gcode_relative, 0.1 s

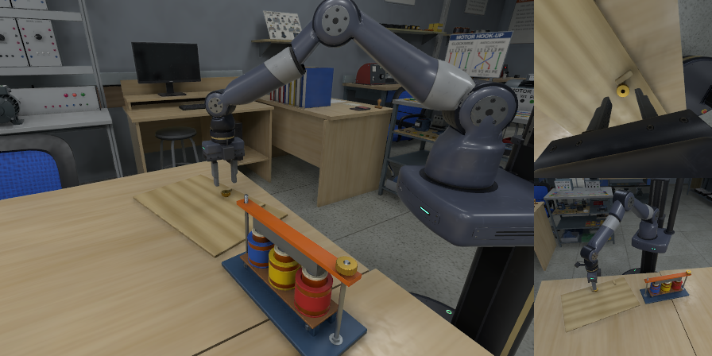R 648 -146 822, 0 0 -100, -89 -45 0, 44. Base. Camera 540 636 1160, -2 -92 -39, -100 2 1

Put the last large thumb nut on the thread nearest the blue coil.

G91 G1 X-0.2 Y-0.3 Z-5.7
